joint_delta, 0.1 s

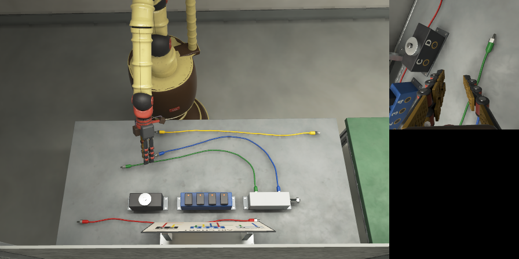R joints 23 -22 50 106 0 13 55, 526 -213 118, 51 -22 -83, -86 -25 -46, 35. Torso joints 140. Base. Camera 1101 -156 1546, -40 12 -91, 33 94 -2

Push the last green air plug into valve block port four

R500500500500497500503500 B494469500
